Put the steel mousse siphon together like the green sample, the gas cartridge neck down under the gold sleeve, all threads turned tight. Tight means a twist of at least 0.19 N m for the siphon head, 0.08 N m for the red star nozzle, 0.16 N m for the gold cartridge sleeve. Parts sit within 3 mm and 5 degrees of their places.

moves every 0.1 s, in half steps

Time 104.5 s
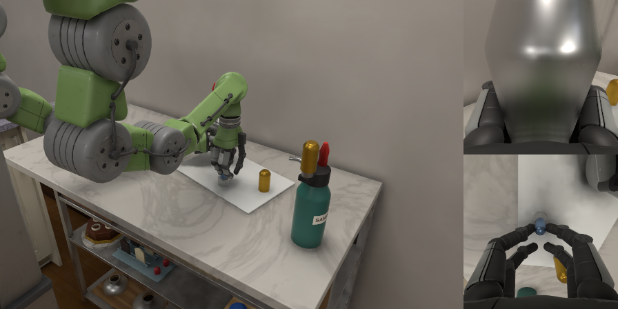C529 R501644480500600500557500582015t518484646i518515646m482512645r482487646e464590413 L505638522598500519519500402030t519527644i518481643m482480643r482519643e392603465

R496496498t500510496i500484494m500488495r500512495
R496480498t500510496i500484493m500489495
R497460499t500512496i500484494m500492497r500508497
R501436502500496500500m500493497r500507497
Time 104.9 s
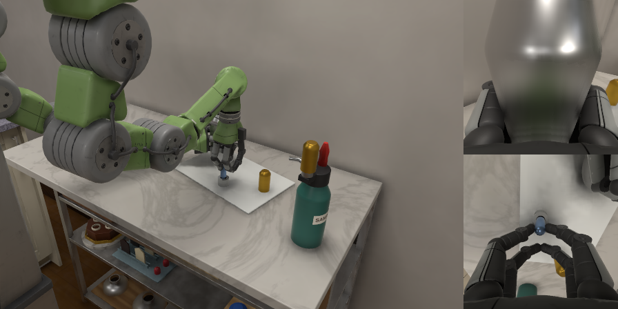C529 R501641480500600500557500582012t518485646i518514646m482506643r482494643e464589413 L505638522598500519519500402030t519527644i518481643m482480643r482519643e392603465

R506418506500490500500
R514406515500476500500i500483493
R520402523500462500500
R524402530500450500500e529440546
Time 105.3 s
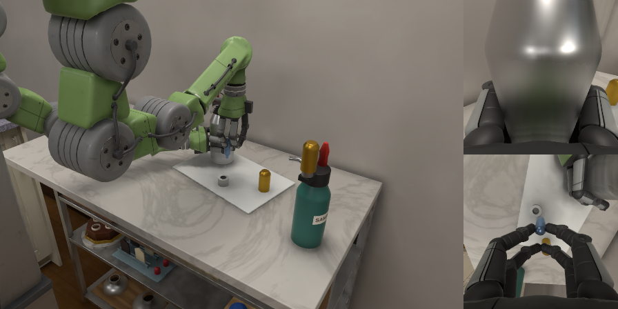C529 R505620484500600501539499592012t518486646i518514646m482506643r482494643e467579418 L505638522598500519519500402030t519527644i518481643m482480643r482519643e392603465

R525402534500444500500e529436550
R521404539499442498500e529430553
R518404543499442498500e528426551
R514406547500442500500
